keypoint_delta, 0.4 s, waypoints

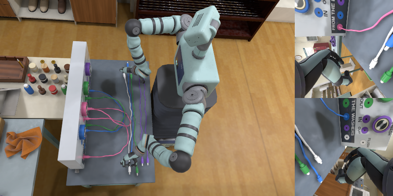R 16 1263 812, -5 75 66, -100 1 -8, 14, tips 14 21 91, 14 59 91, 5 37 62. L 56 1272 166, 6 75 -66, 100 0 8, 14, tips 14 -21 90, 14 -58 91, 5 -37 62. Base. Camera 1382, 11 90 43, 99 -12 0

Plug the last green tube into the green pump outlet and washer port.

R531570509498503498498503497t500500500i500500500m500500500 L550564495503500500494500500t500501500i500500500m500500499 B500500500
